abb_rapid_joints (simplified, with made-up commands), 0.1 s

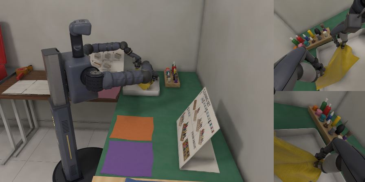R joints 83 4 -93 64 -123 53 -116, 667 101 66, -1 19 -98, 98 18 3, 0, tips 14 37 126, 24 50 126, 7 54 127, -10 43 56, -22 42 51. L joints 84 57 -78 95 83 -57 20, 609 240 158, -2 -14 -99, -93 37 -4, 0, tips 13 -41 124, 22 -45 124, 6 -53 125, -10 -43 56, -22 -42 51. Torso joints 606. Base. Camera -289 -1351 842, 44 78 -45, 87 -49 -1
T_ROB_R: MoveAbsJ [83.5,3.9,-93.5,63.8,-122.5,53.0,-115.5], v10, fine, tool0;
T_ROB_R: g_MoveTo 0.0;
T_ROB_R: Set_thumb [14.4,37.1,125.7];
T_ROB_R: Set_index [24.5,50.1,125.7];
T_ROB_R: Set_middle [7.0,53.7,126.8];
T_ROB_R: Set_ring [-10.4,42.7,56.3];
T_ROB_R: Set_little [-21.9,41.7,51.4];
T_ROB_L: MoveAbsJ [83.9,57.4,-78.4,95.5,82.7,-57.2,19.6], v10, fine, tool0;
T_ROB_L: g_MoveTo 0.0;
T_ROB_L: Set_thumb [12.9,-40.5,124.3];
T_ROB_L: Set_index [22.0,-45.1,123.9];
T_ROB_L: Set_middle [5.5,-52.9,125.4];
T_ROB_L: Set_ring [-10.2,-43.1,56.0];
T_ROB_L: Set_little [-22.0,-41.9,50.9];
Set_torso [605.5];
Set_base [0.0,0.0,0.0];

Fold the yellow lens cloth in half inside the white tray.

T_ROB_R: MoveAbsJ [85.5,6.7,-93.7,69.8,-125.3,58.3,-107.2], v300, fine, tool0;
T_ROB_R: Set_thumb [15.7,50.4,121.6];
T_ROB_R: Set_index [22.5,44.2,123.7];
T_ROB_R: Set_middle [5.4,46.8,123.5];
T_ROB_R: Set_ring [-10.6,43.1,56.2];
T_ROB_R: Set_little [-21.5,41.7,51.4];
T_ROB_L: MoveAbsJ [84.0,55.7,-78.1,93.3,83.6,-57.4,17.7], v100, fine, tool0;
T_ROB_L: Set_thumb [16.9,-58.9,117.0];
T_ROB_L: Set_index [21.0,-39.2,121.0];
T_ROB_L: Set_middle [5.4,-44.4,121.2];
T_ROB_L: Set_ring [-10.3,-43.1,55.5];
T_ROB_L: Set_little [-21.3,-41.1,51.1];
